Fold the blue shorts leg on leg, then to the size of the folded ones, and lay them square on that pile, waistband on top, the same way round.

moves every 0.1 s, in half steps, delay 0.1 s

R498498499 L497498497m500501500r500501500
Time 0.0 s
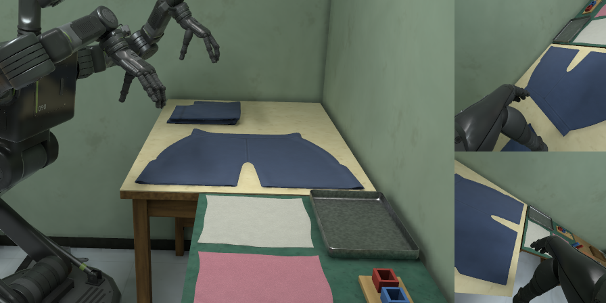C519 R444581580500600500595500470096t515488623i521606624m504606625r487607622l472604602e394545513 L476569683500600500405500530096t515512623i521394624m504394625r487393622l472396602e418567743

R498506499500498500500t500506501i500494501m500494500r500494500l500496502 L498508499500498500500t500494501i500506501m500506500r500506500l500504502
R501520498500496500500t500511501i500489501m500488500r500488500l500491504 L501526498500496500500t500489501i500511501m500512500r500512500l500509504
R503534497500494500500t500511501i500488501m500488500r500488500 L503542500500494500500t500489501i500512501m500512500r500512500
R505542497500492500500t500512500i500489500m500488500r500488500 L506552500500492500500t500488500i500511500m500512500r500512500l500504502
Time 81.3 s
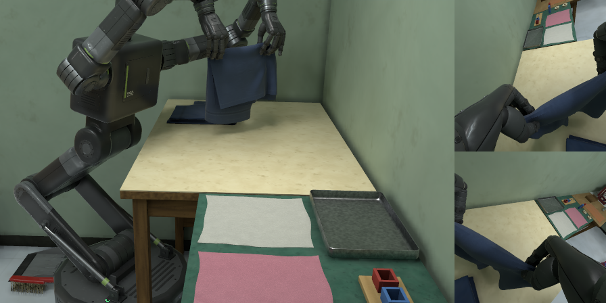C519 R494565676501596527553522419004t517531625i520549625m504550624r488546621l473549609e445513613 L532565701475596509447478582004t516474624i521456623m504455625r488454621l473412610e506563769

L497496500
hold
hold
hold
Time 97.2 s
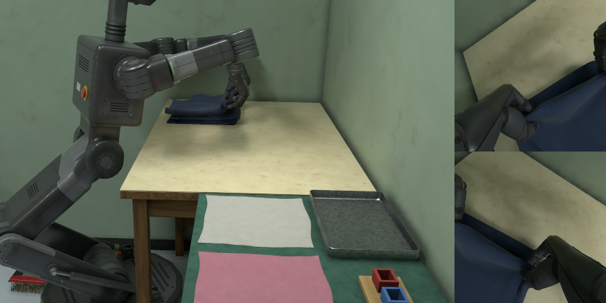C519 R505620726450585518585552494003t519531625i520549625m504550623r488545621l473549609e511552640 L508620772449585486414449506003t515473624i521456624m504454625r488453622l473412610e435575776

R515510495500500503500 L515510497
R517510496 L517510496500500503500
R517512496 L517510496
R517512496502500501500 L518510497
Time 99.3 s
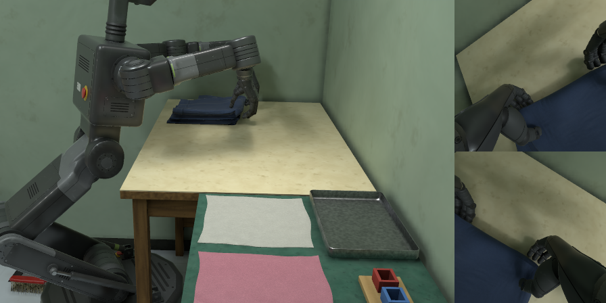C519 R513624725449584519585553493048t515515624i521578625m504577625r488577622l472579609e512556639 L517625772446583487416447507048t515485624i521422625m504422625r487422622l472420609e446576765

R501496498500500497500 L500494497500500497500
R503494497 L501494496501500496500
R503494497500500497500 L503494497
R503494497500500497500 L501494498500500497500
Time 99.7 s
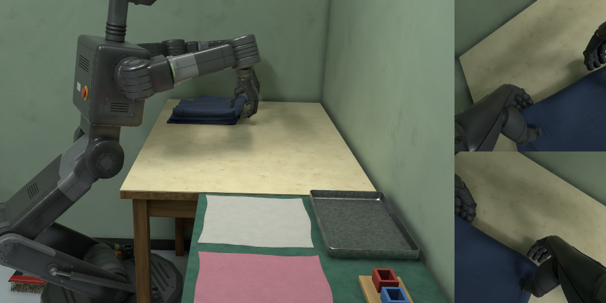C519 R513624725451585519586551493047t515515624i521578625m504577625r488578622l472580609e512556639 L517624772448585488414449507048t515485624i521422625m504422625r487421622l472420609e446575766

R501494498501500496500 L500492497498500496500
R503492500500500494500 L500492497500500494500
R504490498500500494500 L501492498500500494500
R503488497500500494500 L503488497500500494500
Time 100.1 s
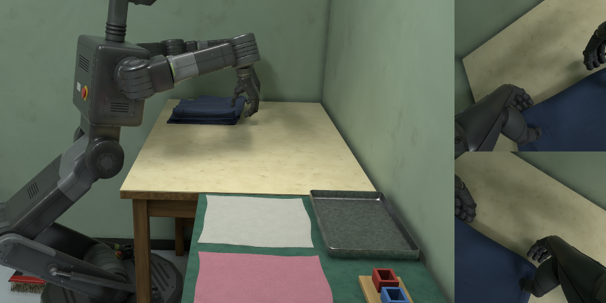C519 R514623726454587519587548493047t515515624i521578625m504577625r488578622l472580609e511554639 L518623772451586487413452507048t515485624i521422625m504422625r487421622l472420609e445575767

R503484497501500493500 L503482497501500493500
R503480497501500490500 L503478497501500490500e489488509
R503474497499500489500 L501474498499500489500
R503470497499500486500 L501470498500500487500
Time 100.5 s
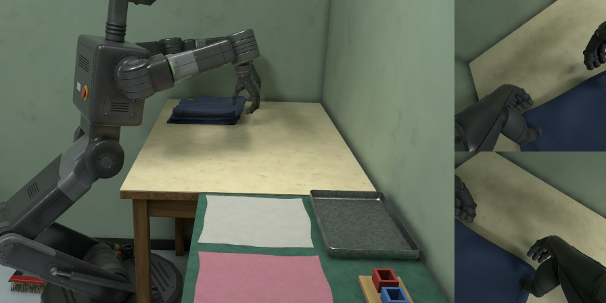C519 R516619725460590519590542492047t515515624i521578625m504577625r488578622l472580609e510551639 L519619772457589487410458507048t515485624i521422625m504422625r487421622l472420609e442573770

R501470498499500486500 L500470497499500486500
R500466500500500487500 L500466497499500486500
R494464498499500489500 L495462496499500486500
R491462498499500486500 L493460496499498486500
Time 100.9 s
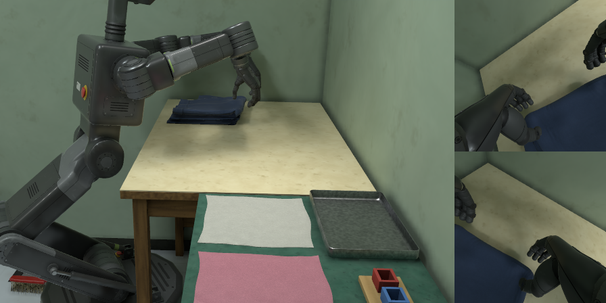C519 R516613725468593518594534492047t515515624i521578625m504577625r488578622l472580609e509547639 L520614772465593487406466508048t515485624i521422625m504422625r487421622l472420609e438573773

R489460498499500486500 L489458498499498486500
R486456498499500486500 L486454498499500486500
R483450498500500484500 L483450498499500486500
R480448499499500483500 L480446499500500484500
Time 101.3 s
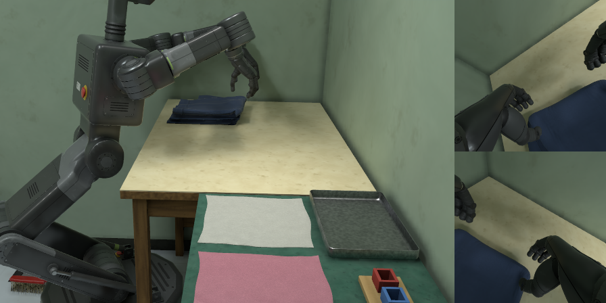C519 R514603725479596518597522492047t515515624i521578625m504577625r488578622l472580609e505539640 L518604772477596486403478507048t515485624i521422625m504422625r487421622l472420609e430571779

R477444499499500483500 L477444499499500483500
R477448499500498484500e474460506 L476448498497500485500e465488520
R486466498501500490500e480472504 L484466497
R494488498e493494505 L494486498500500497500
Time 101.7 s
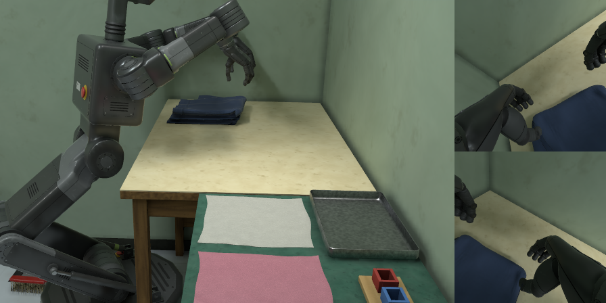C519 R510594726490598517599511492047t515515624i521578625m504577625r488578622l472580609e500531641 L513594772487598485401488507048t515485624i521422625m504422625r487421622l472420609e423569783

hold
hold
R497494482498496499500t500498500i500503500m500503500r500503500l500503500 L487494494503500500500t500502500i500498500m500497500r500497500l500497500
R495492466497490497500t500492500i500508500m500509500r500509500l500509500 L474492491t500508500i500492500m500491500r500492500l500491500
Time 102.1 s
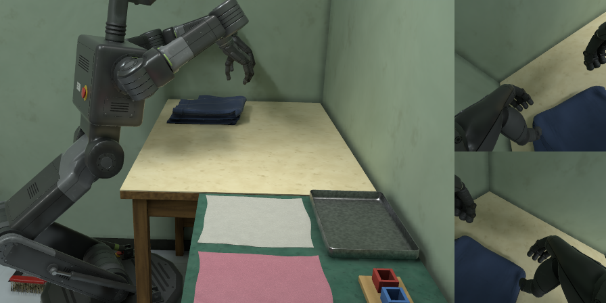C519 R510594725490598516599511493048t515515624i521578625m504578625r488579622l472581609e500531640 L513594772487598486401488507048t515485624i521421625m504422625r487421622l472419609e422569784

R494490455497488497500t500487500i500513500m500514500r500514500l501509500 L465490488503498500500t500513500i500487500m500486500r500487500l501491499
R496490452497488497500t500483500i500515500m500516500r500516500l500514496 L462492489503496500500t500517500i500484500m500484500r500484499l501490497
R496490446497486497500t500483500i500514501m500517500r500516500l500512495 L458490488504496498500t500517499i500486500m500483500r500486499l501490496
R494490442495484496500t500485498i500514499m500515500r500513500l500508496 L455490488504498498500t500515498i500486498m500485500r500486500l499484493
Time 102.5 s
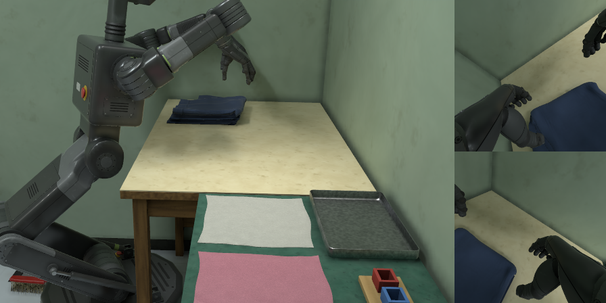C519 R509592716491599514600509501080t515500625i521594625m504594625r488595622l472594607e502529633 L506592770488598487401489505080t515500625i521406626m504406625r487405622l473410609e417569786

R495490438497482495500r500509499l500507496 L452488485506498500500i500491499m500491500e460492513
R495488435497482495500i500505499l499507496 L449488485506498500500r500494500
R494488434495482496500t500499500l499506497 L448486484506496500500
R495490432495482496500r500501500l499505497 L446490486504496501500
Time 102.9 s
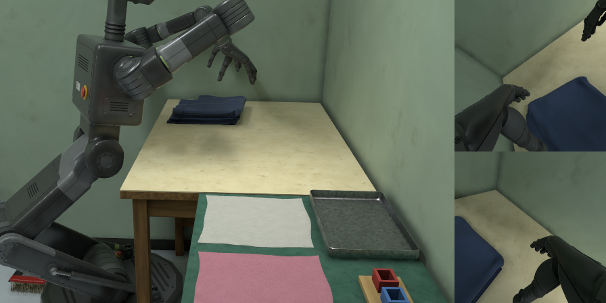C519 R508590703493599510599506514096t515488623i521606624m504606625r488606621l473601604e504527619 L496590768489599491401490503096t515512623i521394624m504394625r487393622l472396603e407568789

R495488432495482496500 L446488486503496500500
R493488431494480495500 L446486486504496498500
R493488431494480495500 L446486486506498500500
R494488434495482496500e490506428 L449488485506498500500
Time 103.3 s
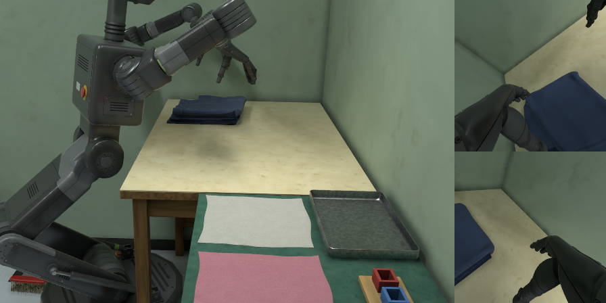C519 R507588687496600505596502529096t515488623i521604625m504606625r488607621l473601604e504528600 L483588765490599495400490499096t515512623i521394624m504394625r487393622l472396602e396568792

R495490438495484496500e488508431 L452488485504498501500
R496490441495484496500e488512434 L452488488504496501500
R494492445494484498500 L455490488503496500500
R495490451497486497500 L459490489503498500500
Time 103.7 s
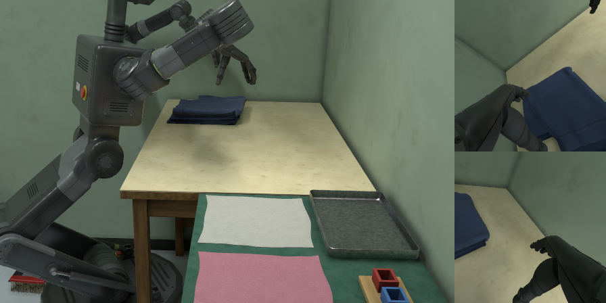C519 R507586676498600502592501539096t515488623i521604625m504606625r488607621l473601604e502529588 L474586763491600498400491497096t515512623i521394624m504394625r487393622l472396602e390568792

R495492456497488497500 L467494490503498500500
R497492463497490497500 L472494492503498500500
R497496479 L483494496
hold
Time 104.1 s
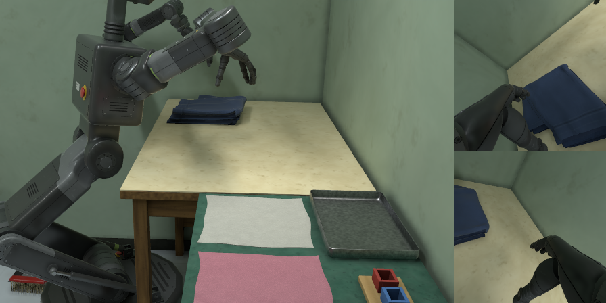C519 R506585667500600500588500547096t515488623i521604625m504606625r488607621l473601604e499534577 L467585761491600500401491495096t515512623i521394624m504394625r487393622l472396602e383567792

hold
hold
R500498497
hold
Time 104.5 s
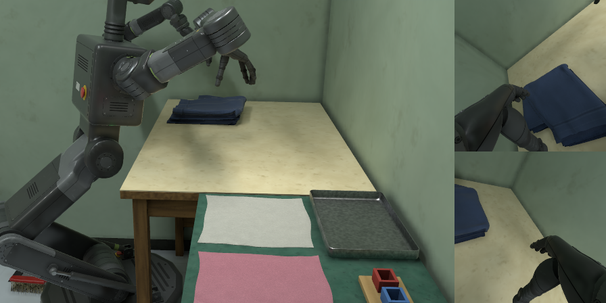C519 R506585667500600500588500547096t515488623i521604625m504606625r488607621l473601604e499534577 L467585761491600499401491495096t515512623i521394624m504394625r487393622l472396602e383567792

hold
hold
hold
hold
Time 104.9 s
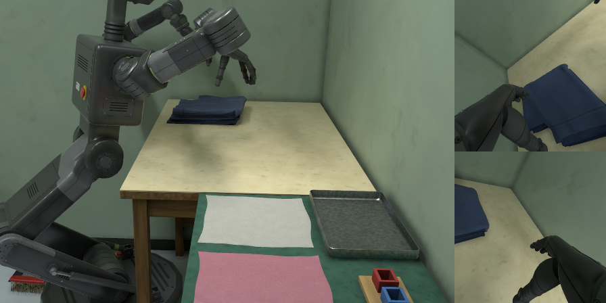C519 R506585667500600500588500547096t515488623i521604625m504606625r488607621l473601604e499534577 L467585761491600499401491495096t515512623i521394624m504394625r487393622l472396602e384567792

hold
hold
hold
hold
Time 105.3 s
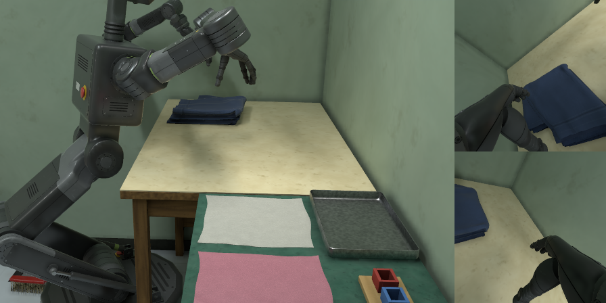C519 R506585667500600500588500547096t515488623i521604625m504606625r488607621l473601604e499534577 L467585761491600499401491495096t515512623i521394624m504394625r487393622l472396602e384567792

hold
hold
hold
hold
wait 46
done
